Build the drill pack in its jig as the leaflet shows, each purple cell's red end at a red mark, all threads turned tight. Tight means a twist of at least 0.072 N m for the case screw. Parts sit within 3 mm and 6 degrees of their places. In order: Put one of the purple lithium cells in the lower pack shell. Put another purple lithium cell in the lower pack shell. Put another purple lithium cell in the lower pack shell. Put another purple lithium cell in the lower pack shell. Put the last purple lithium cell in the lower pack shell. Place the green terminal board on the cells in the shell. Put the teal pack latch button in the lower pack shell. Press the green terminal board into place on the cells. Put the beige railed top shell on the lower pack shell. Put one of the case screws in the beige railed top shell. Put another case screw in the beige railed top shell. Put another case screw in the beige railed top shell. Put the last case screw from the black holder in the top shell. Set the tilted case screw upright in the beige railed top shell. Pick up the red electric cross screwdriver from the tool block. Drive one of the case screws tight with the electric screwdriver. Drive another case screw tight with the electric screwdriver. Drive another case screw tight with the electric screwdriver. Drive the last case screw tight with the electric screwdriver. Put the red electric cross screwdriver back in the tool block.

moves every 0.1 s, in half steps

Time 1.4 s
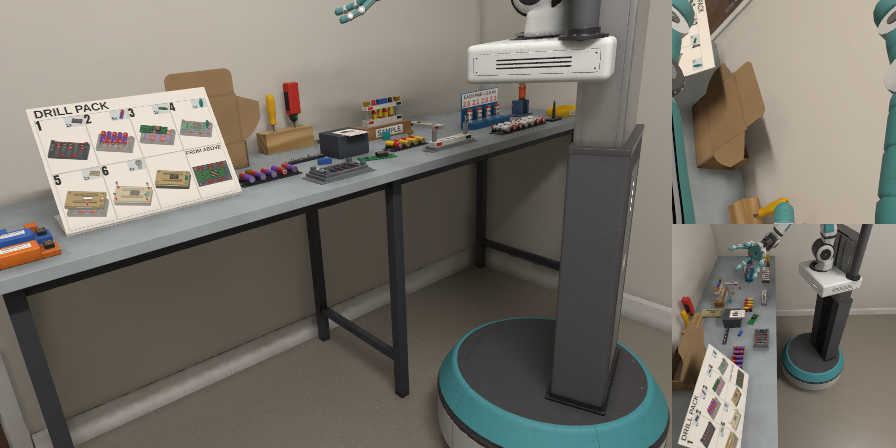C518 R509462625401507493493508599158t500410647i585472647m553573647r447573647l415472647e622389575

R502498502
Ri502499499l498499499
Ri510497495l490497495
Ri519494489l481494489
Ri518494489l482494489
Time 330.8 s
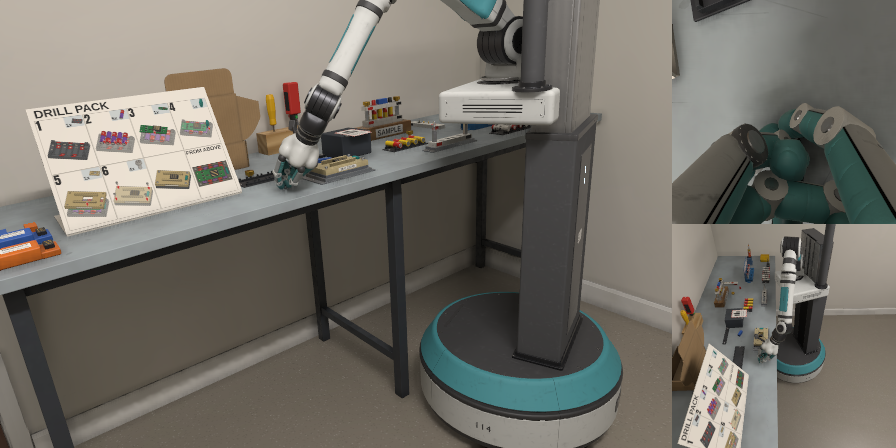C518 R464580577452582532568558454019t500513630i507498646m486481580r511488606l493498646e555452587

R511498494t500506495
R511498494
R513498492
R515496490i499500500
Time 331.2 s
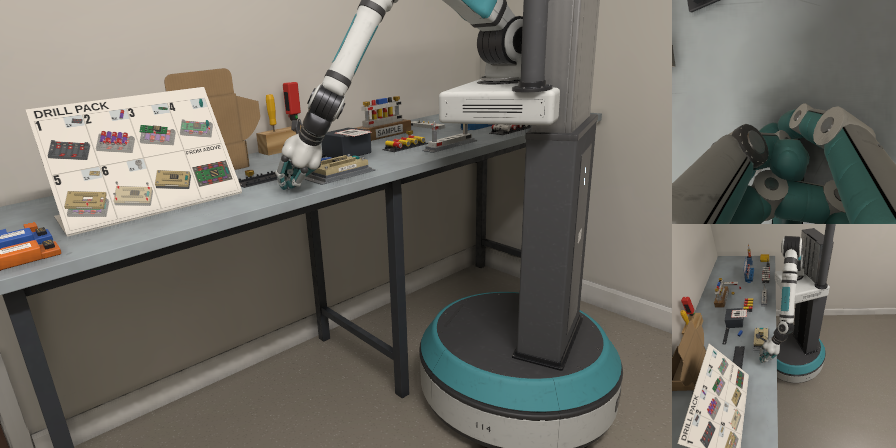C518 R466580575452582532568558454019t500513632i507498646m486481580r511489606l494498646e556451586

R515496490
R515498492t500506493
R515498492
R515498490t500507492
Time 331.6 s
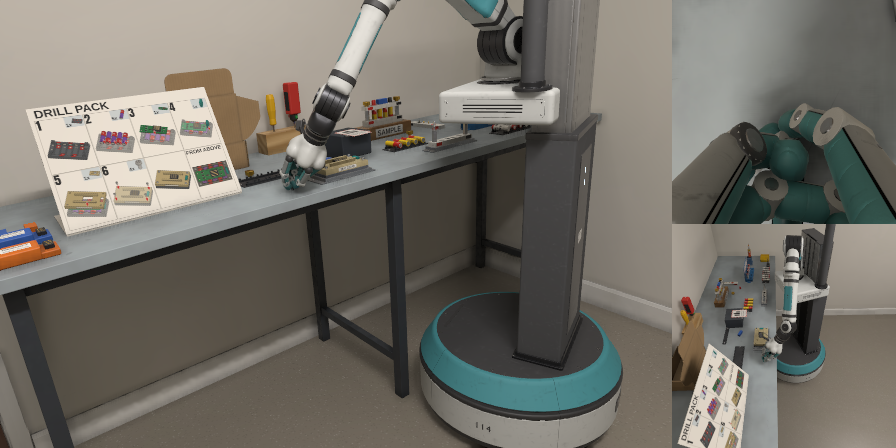C518 R469580573452582532568558454018t500513632i507498646m486481580r511488605l493498646e557451585

R515498490
R515498492t500506495
Rt500506495
R504498499
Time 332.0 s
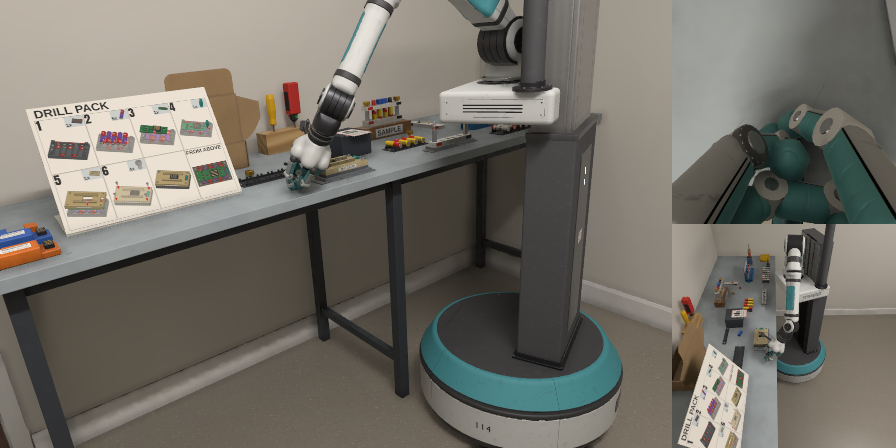C518 R471580571452582532568558454019t500513631i507498646m486481580r511489606l494498646e558450584

hold
hold
hold
Rt500506493
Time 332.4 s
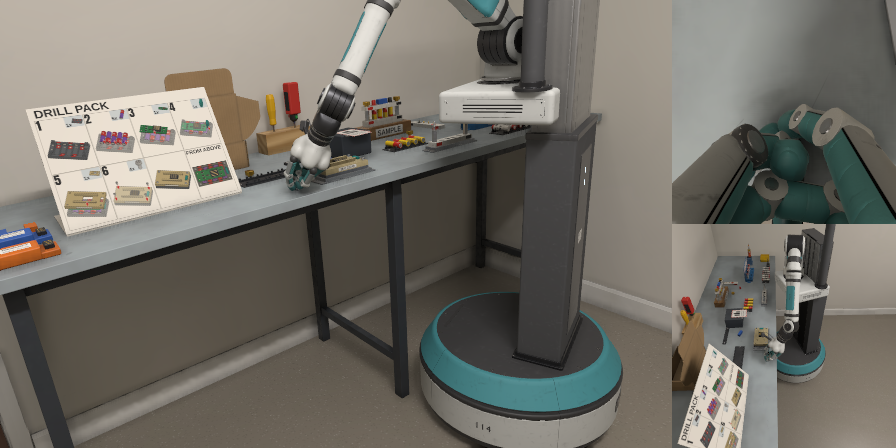C518 R471580571452582532568558454018t500513632i507498646m486481580r511489605l494498646e558450584

Rt500513481m501502513r501495488
R498498502t500514479
R497492505t500514479
R499480504t500512483m502502513r501495489
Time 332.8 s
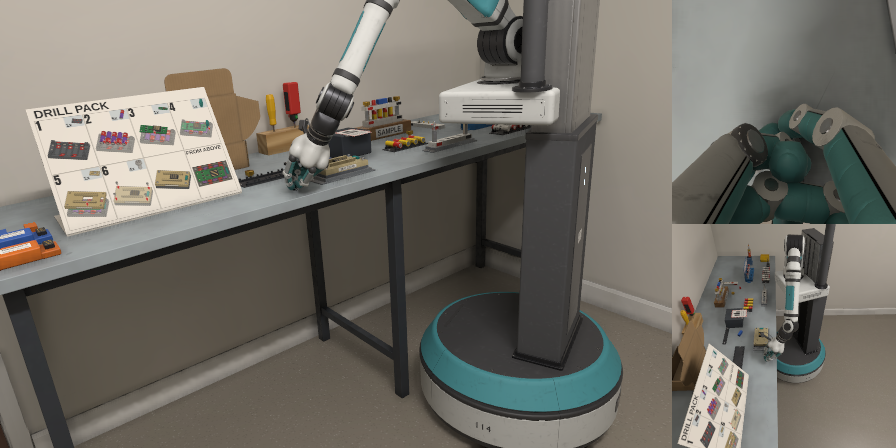C518 R471579572452582532568558454020t500515628i507498646m486481580r511488604l493498646e558450584

R500468502
R500462502
R500464502t500512483
R500462502t500513481
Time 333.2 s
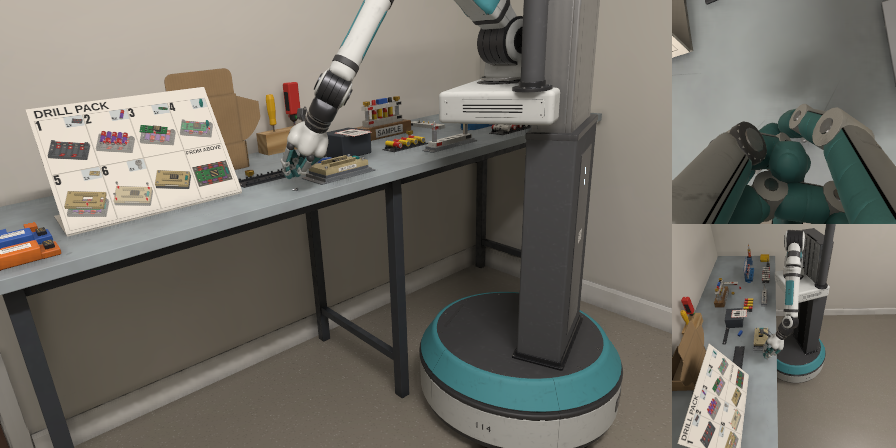C518 R470571572452582532568558454020t500514628i507498646m486481580r511488604l493498646e561446586

R502472502t500513480
R502486502
R502496502t500512483
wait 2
Rt500490508i507497501l493497501
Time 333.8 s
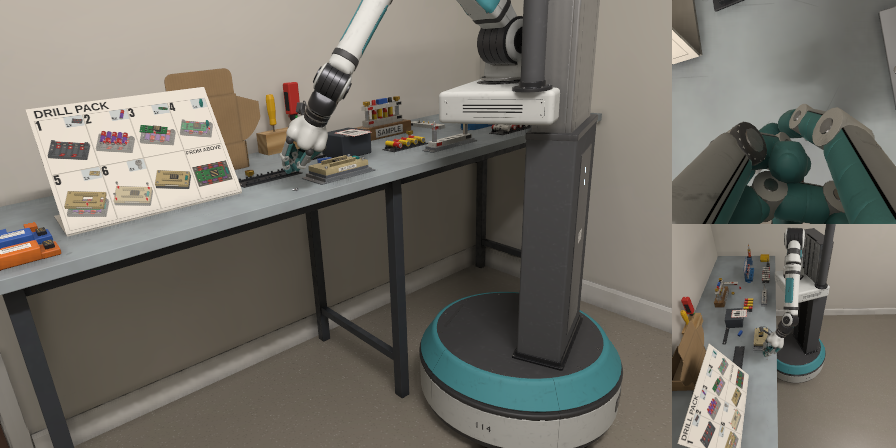C518 R470569572452582532568558454021t500514628i507498646m486481580r511488603l493498646e562444587

Rt500488505
Rt500488505i507498501l493497501
Rt500488504i507498500l493498500
Rt500488504i507498500l493498500
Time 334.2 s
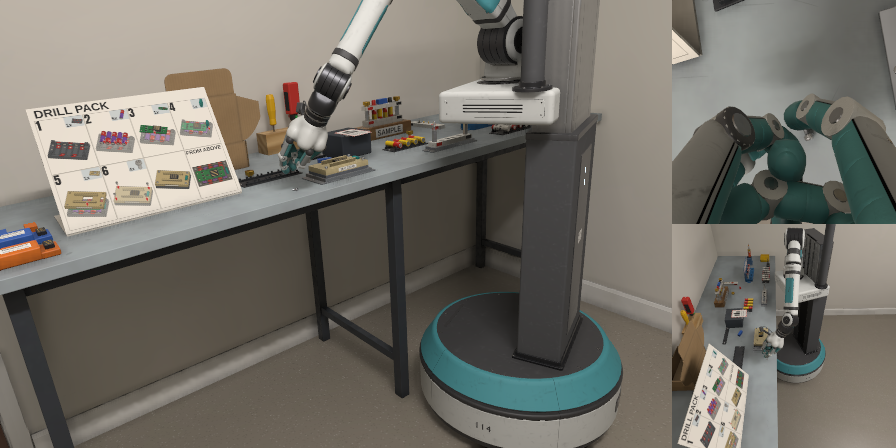C518 R470569572452582532568558454012t500501634i514495647m486480581r511487604l486495647e562444587

Rt500488504i507498500l493498500
Rt500488503i507498500l493498500
Rt500488503i507498499l493498499
Rt500488502i507498499l493498499
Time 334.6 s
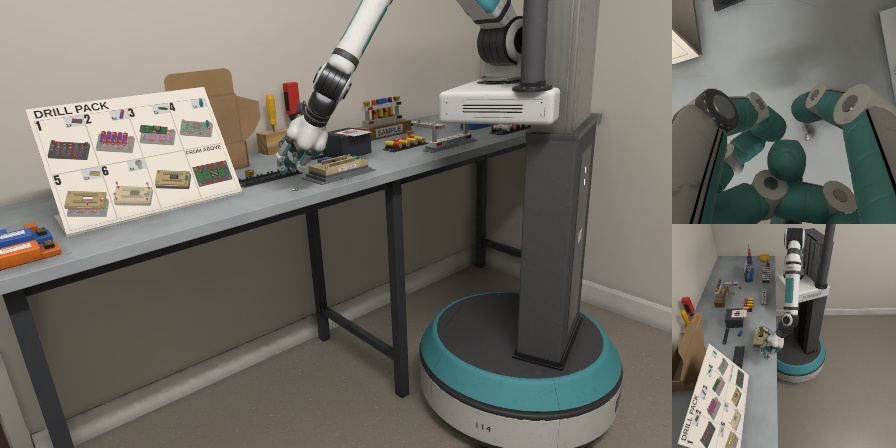C518 R470569572452582532568558454020t500486638i522493646m486480581r511487604l479493646e562444587

Rt500488501i507498499l493498499
Rt500488501i509497500l491497500
Rt500488500i510496501l490497501
Rt500488500i511496501l489496501
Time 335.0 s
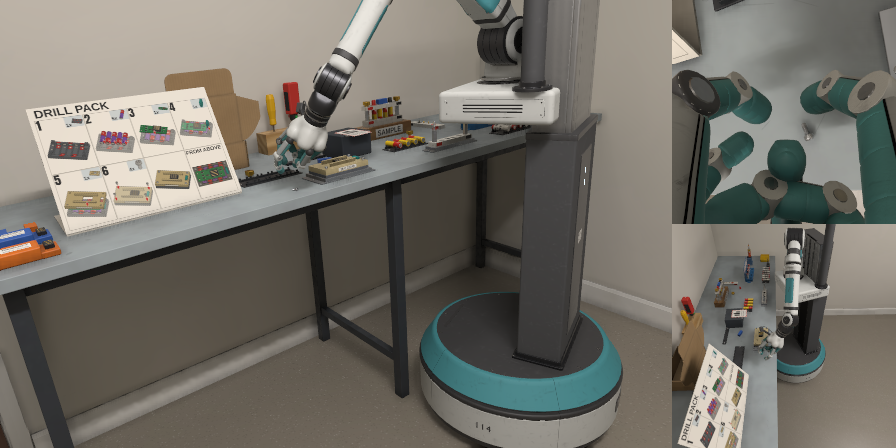C518 R470569572452582532568558454030t500471640i531490646m486480581r511487604l469490646e562444587

R502490502t500489499i511496501l489496501e498496498
R502478502t500494498i512496501l489496501e498484498
R502466500t500498498i509497500l490497500e498472498
R502456500t500501498i506498500e500464498
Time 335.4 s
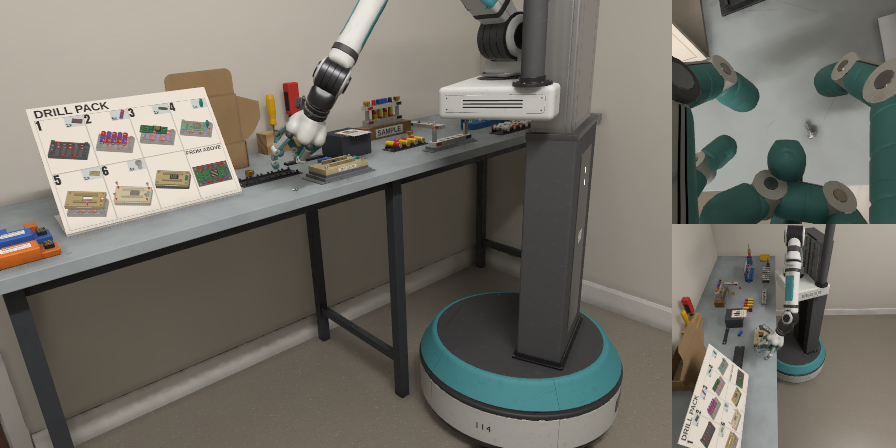C518 R470565572452582532568558454037t500462638i544486647m486480581r511487604l457486647e562440587

R502450500e502458500
R502450502e500458500
R502452502e500460500
R502458502e498464498
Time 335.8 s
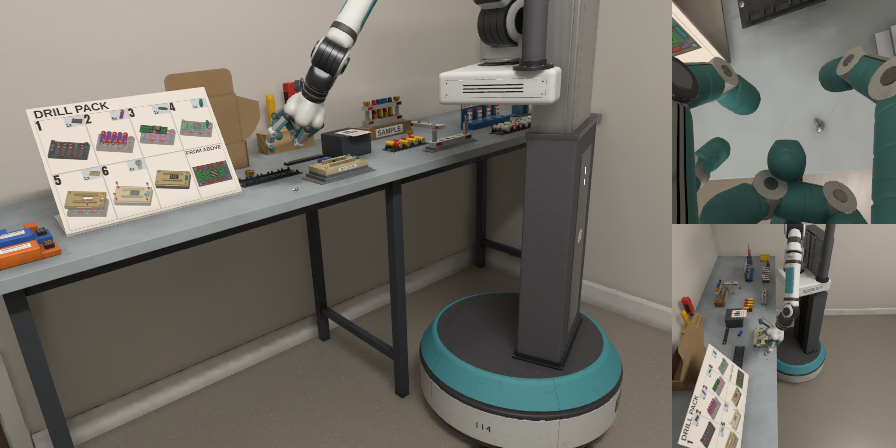C518 R470554572452582532568558454036t500463637i546485647m486480581r511487604l453485646e563430588

R502462502e497466496
R502464502e495466497
R502458500t500499501e498464498
R502456500e498464498
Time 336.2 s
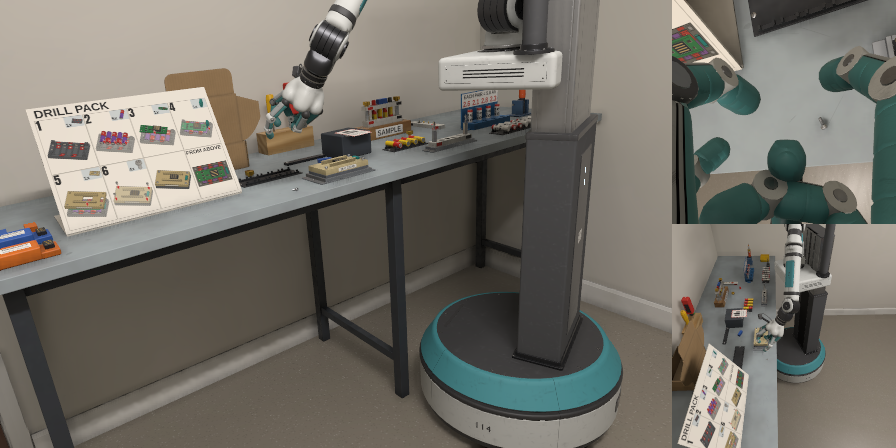C518 R470545572452582532568558454036t500463637i546485647m486480581r511487604l453485646e563422587

R502460502t500499501e498464498
R502462502t500499501e495464497
R502458502e498462498
R502456500t500499501e498462498
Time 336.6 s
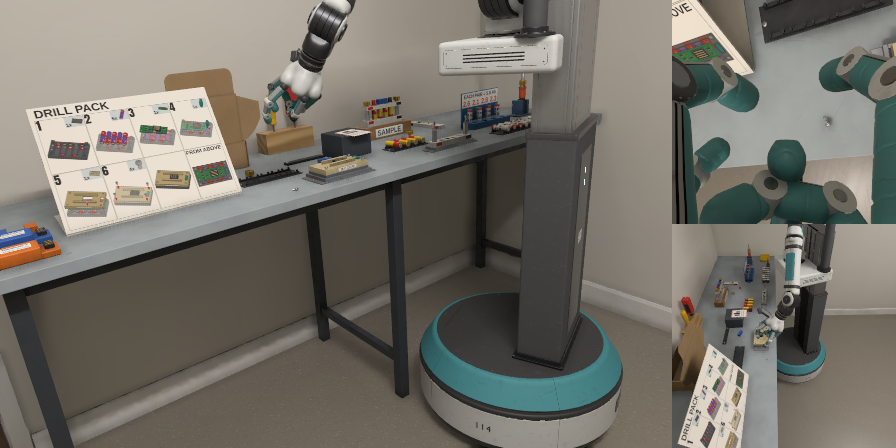C518 R470537572452582532568558454037t500462638i546485647m486480581r511487604l453485646e563413587

R504466501t500499501e493466495
R502480502t500499502e493478495
hold
Rt500499502
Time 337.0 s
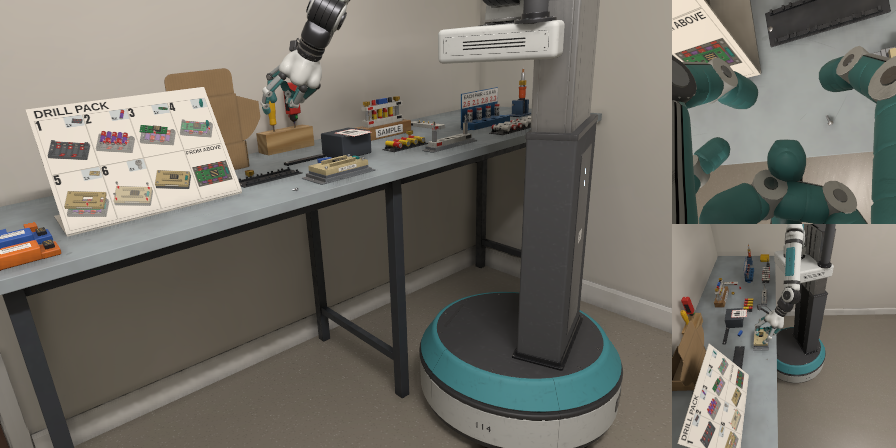C518 R470532572452582532568558454038t500461640i546485647m486480581r511487604l453485646e562407587

Rt500499502
Rt500498502
hold
Rt500516492i544486497m513517536r491510513l457486497
Rt500515490i559481489m527537549r476531527l441481489
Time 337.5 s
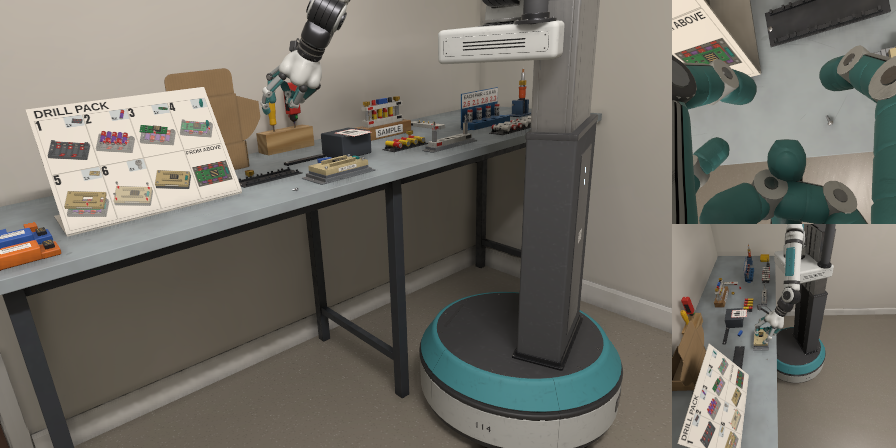C518 R470532572452582532568558454035t500462642i553483648m486481584r510489607l447483648e562407587

Rt500509491i558481483m530540544r474533525l442481483
Rt500496498i529491486m527535534r480523512l467489483
Rt500490505i512496491m517522517r489514508l486495489
Rt500489509i507498494m512516513r489515511l494498494
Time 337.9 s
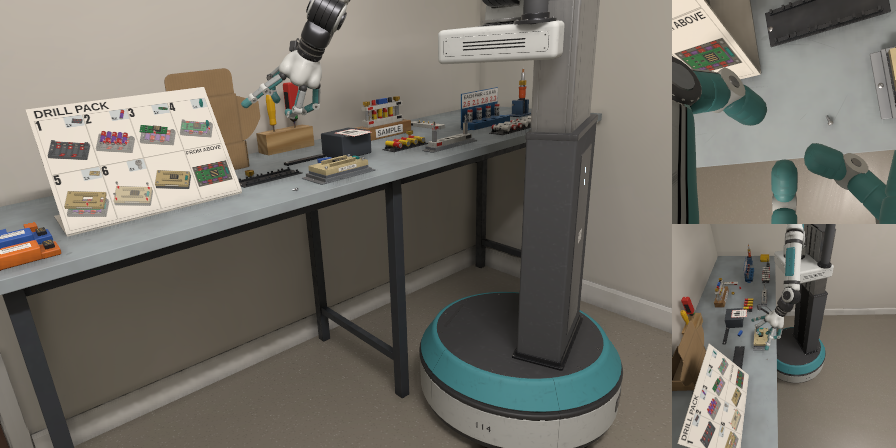C518 R470532572452582532568558454039t500468635i607465634m514520631r485521633l390464632e562407587

Rt500489512m511515515r491512511l497499497
Rt500489509m510513511r492511508
Rt500489505m507510506r492510505
Rt500489501m508511503r491512503
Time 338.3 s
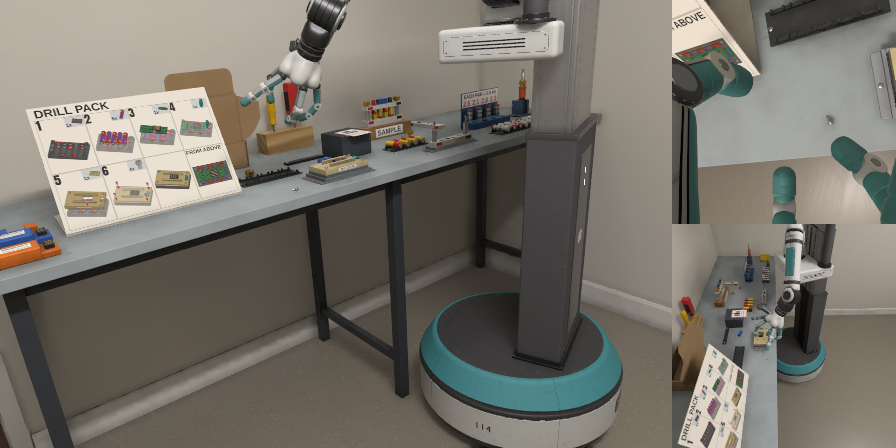C518 R470532572452582532568558454073t500454647i613463629m526536645r475535645l387463629e562407587

Rt500488500m508511501r491512502
Rt500480499m497496498r503496498
R504500499498502500500t500487500m493490496r507490496
R504504499498504500500t500495500m493490498r507490498
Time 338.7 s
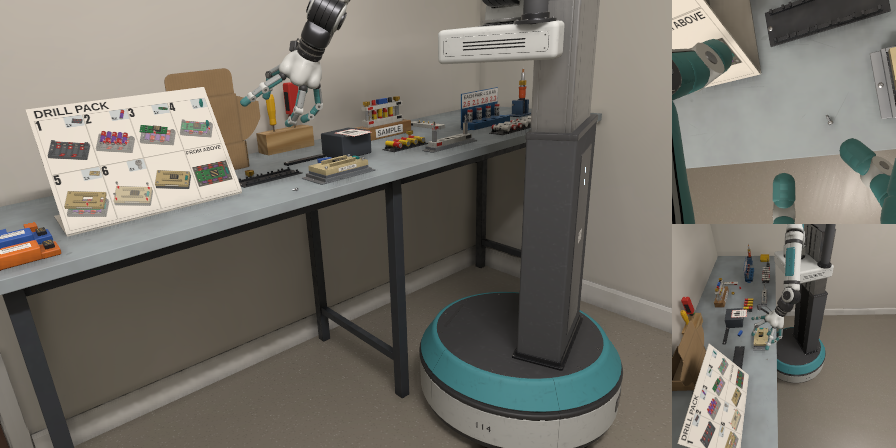C518 R470532572453582532567557453090t500435647i613463629m527538645r473538645l387463629e562407587

R502506502498506498500t500505500m495493495r505493495
R502508502496506499500t500510500m495493492r505493492
R502510502494508501500t500511499m494492489r506492489
R502512500494512501500t500512499m494492492r506492492
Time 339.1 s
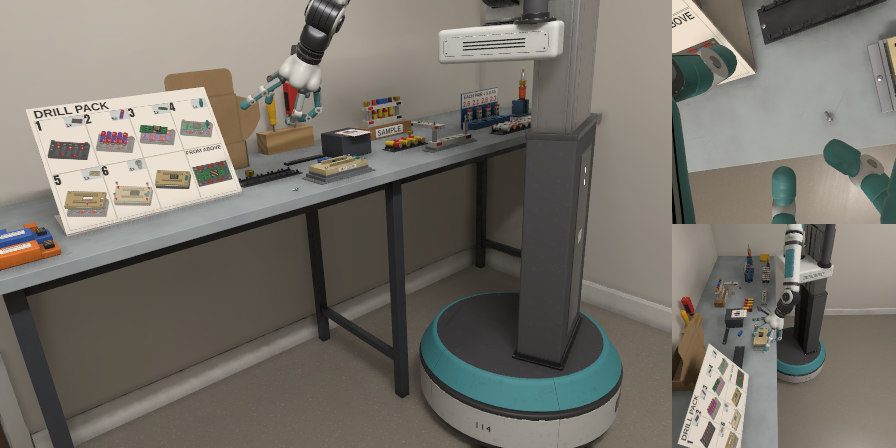C518 R470535572455583532565555448068t500443647i613463629m520528637r480528637l387463629e561409587

R500514500494512499500t500511500m494492496r506492496
R502516500492514499500t500511498m494491499r506491499
R502514502492516499500t500511495m494491500r507491500
R502512502492516499500t500511491r504494500
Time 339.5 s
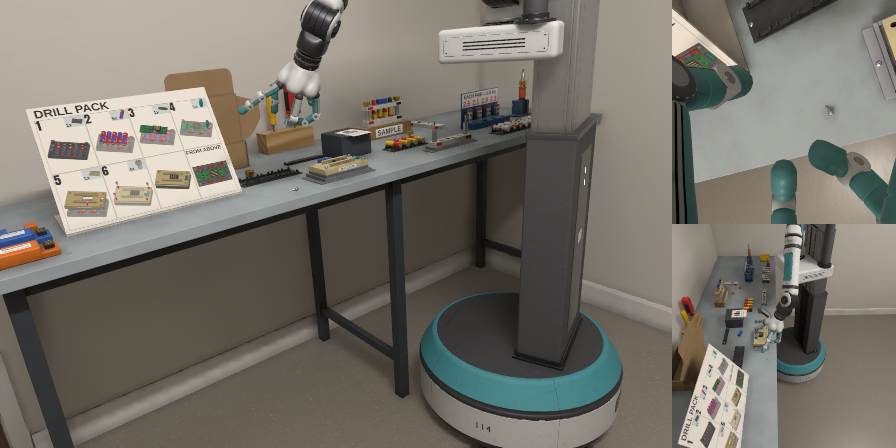C518 R470539572459585532559552438044t500457645i613463629m514519633r486519633l387463629e559411586

R502514502490516500500t500510490m497496500r503495500
R502516500490518500500t500510491m497497500r503497500
R502514500490520500500t500510494
R502514500492520499500t500511497
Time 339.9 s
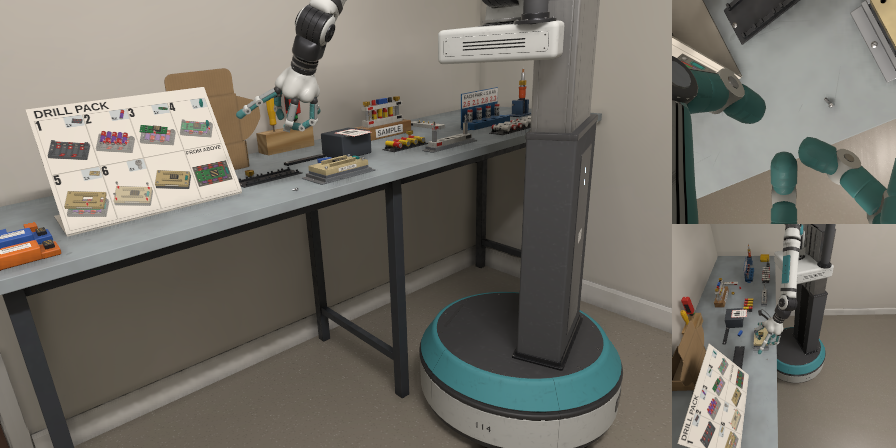C518 R470542572464588531550546427027t500470633i613463629m510514633r490514633l387463629e556414586

R502516502492520499500t500509499r500499499
R502514502490520502500t500506500
R502514502490522502500t500505500
R502514502490522500500t500505500
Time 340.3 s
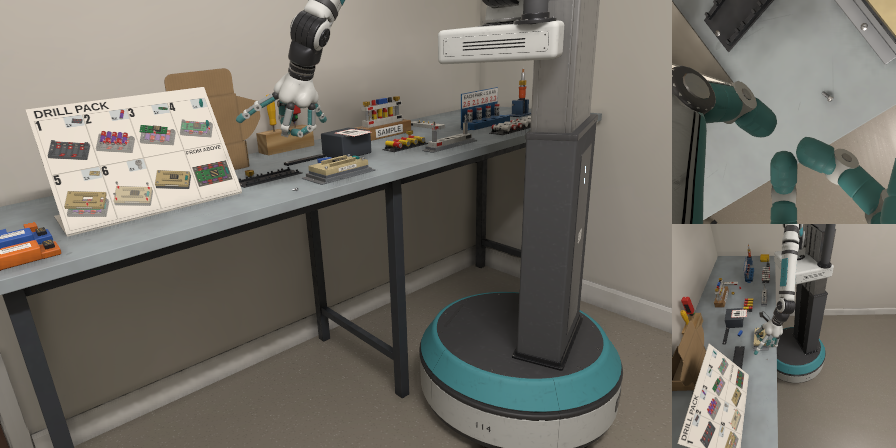C518 R470546572469590530537541417020t500479632i613463629m509513633r490513632l387463629e554417586

R502514502490522500500t500505500
R502514500490524500500t500502499i499500501m498497498r502498499l501500501
R502514500490524500500t500501500i500500499m500499499r500500501l499500500
R502514502488524500500t500501500
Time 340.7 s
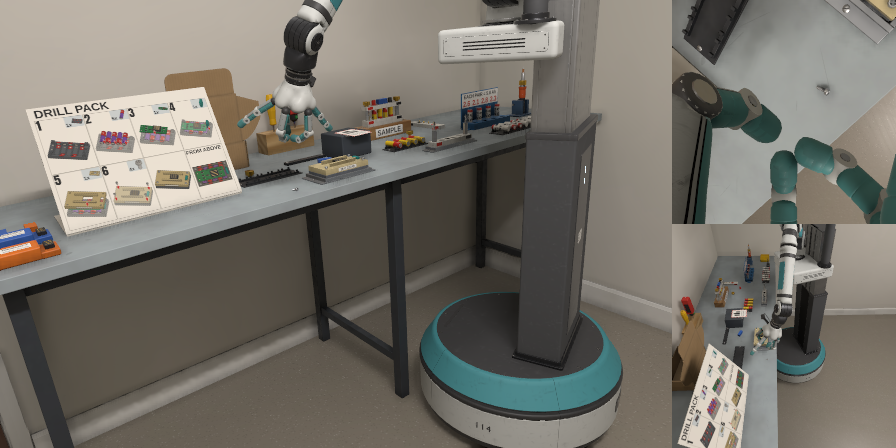C518 R470550572475593528521534408015t500483632i613463629m508512632r491512632l387463629e552420586

R502514502488524500500r499501501
R502514502489524498500i502499498
R502516500489524498500i502499498
R502514500490524500500
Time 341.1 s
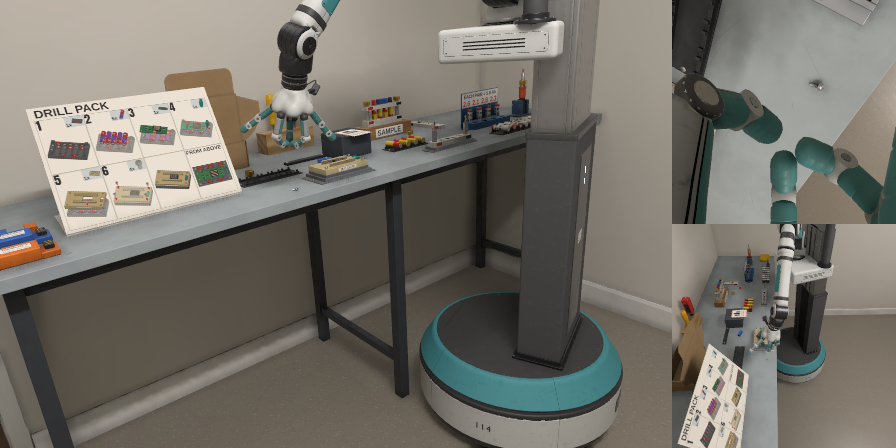C518 R470554572481595525504526403016t500484632i610464632m509512632r490513633l387463629e549423587

R502514502490524500500i504499497
R502514502490524500500
R502514502490524500500i503499497
R502514502489524498500
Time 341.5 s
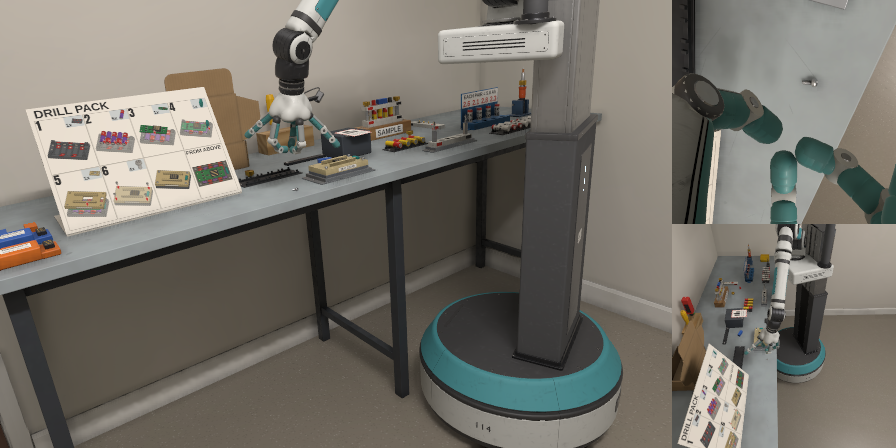C518 R470558572486597520486518403016t500484632i613463629m509512632r490513633l387463629e547426588

R502516502491524497500
R502514500491524497500
R502514500490524500500
R502514502490522500500
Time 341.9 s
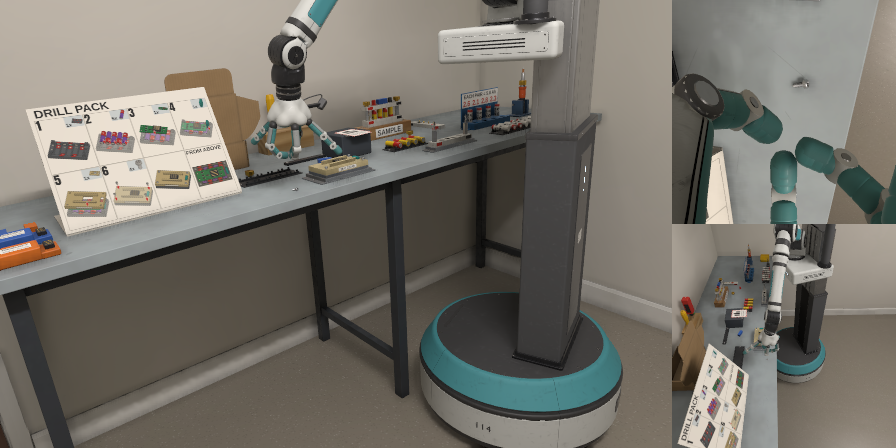C518 R471562572491598515468512406016t500484632i613463629m509512632r490513633l387463629e545429589

R502514502491522497500
R502514502491522497500
R504514501492520499500
R502514502492520499500
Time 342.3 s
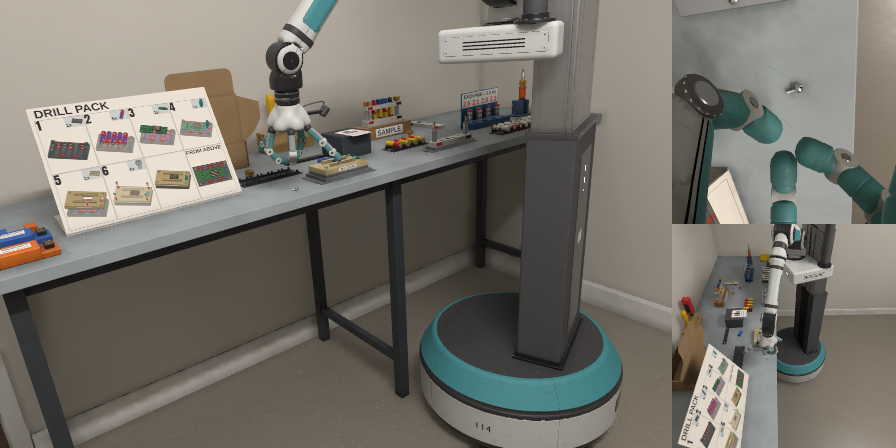C518 R471565572495599510453507412016t500484632i613463629m509512632r490513633l387463629e543432591

R502514502492520499500
R502514500494518499500
R504516499493518497500
R504516501493518497500
